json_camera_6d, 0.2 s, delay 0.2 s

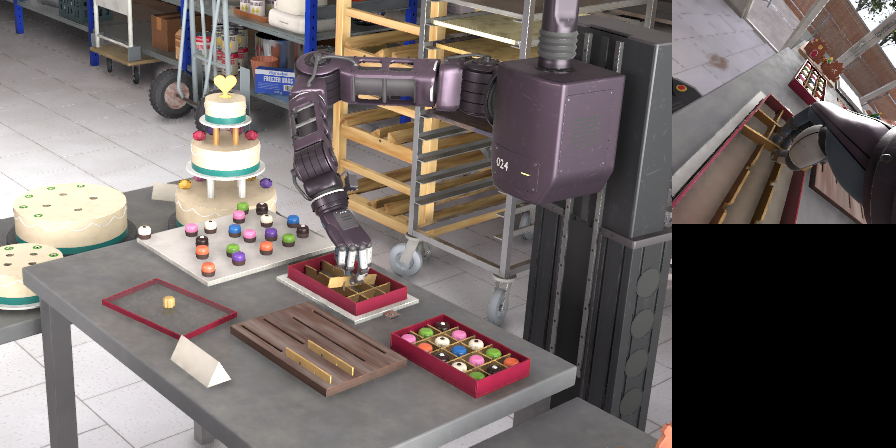R 29 88 1919, -4 93 37, 63 31 -71, 7, tips 12 29 104, 21 49 106, 5 48 105, -8 34 51, -18 33 46. Base. Camera 828, 3 -93 -37
{"arm": {"position": [0.029, 0.088, 1.919], "rotation": [0.775, -0.203, 0.598, 0.630, 0.306, -0.714], "gripper": 0.007, "thumb": [0.012, 0.029, 0.104], "index": [0.021, 0.049, 0.106], "middle": [0.005, 0.048, 0.105], "ring": [-0.008, 0.034, 0.051], "little": [-0.018, 0.033, 0.046]}, "base": [0.000, 0.000, 0.000]}

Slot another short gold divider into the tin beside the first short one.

{"arm": {"position": [0.015, 0.090, 1.907], "rotation": [0.771, -0.141, 0.621, 0.630, 0.306, -0.713], "gripper": 0.008, "thumb": [0.013, 0.029, 0.105], "index": [0.020, 0.050, 0.106], "middle": [0.005, 0.050, 0.105], "ring": [-0.008, 0.034, 0.055], "little": [-0.017, 0.033, 0.049]}, "base": [0.000, 0.000, 0.000]}
